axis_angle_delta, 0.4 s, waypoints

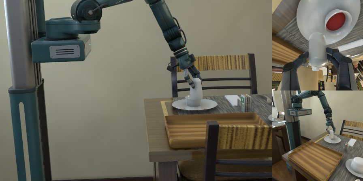R 590 -7 113, 38 -22 -90, 50 87 0, 37, tips 0 -26 122, 10 26 123, -10 25 123. Camera 350 -1763 495, 0 98 -22, 100 -1 -4

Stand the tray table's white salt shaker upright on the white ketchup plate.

position: -0.1 0.1 -0.3; rotation: 0.48 0.76 0.44 0.1; gripper: 2.3; thumb: 0.0 1.6 -0.5; index: 0.0 -1.3 -0.3; middle: 0.0 -1.2 -0.3
